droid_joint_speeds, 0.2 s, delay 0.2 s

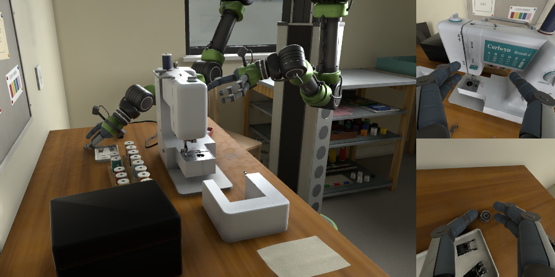R joints -13 27 63 -19 -42 124, 764 -199 26, 48 -66 -57, -62 -72 31, 28, tips 0 -23 146, 12 22 147, -12 22 146. L joints 16 -15 137 64 -78 51, 520 190 234, 93 -13 -34, -14 -99 0, 86, tips 0 52 146, 12 -51 146, -12 -51 146. Torso joints 542. Base. Camera 1106 934 433, -57 -75 -34, -80 60 0

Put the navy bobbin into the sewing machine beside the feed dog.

[0.00, 0.00, -0.02, 0.00, 0.01, 0.00, 0.78, 0.000, 0.000, 0.000, 0.000, 0.000, 0.000, 0.000, 0.000, 0.000, 0.00, 0.01, 0.00, 0.00, 0.00, 0.00, 0.32, 0.000, 0.000, 0.000, 0.000, 0.000, 0.000, 0.000, 0.000, 0.000, 0.000, 0.000, 0.000, 0.00]
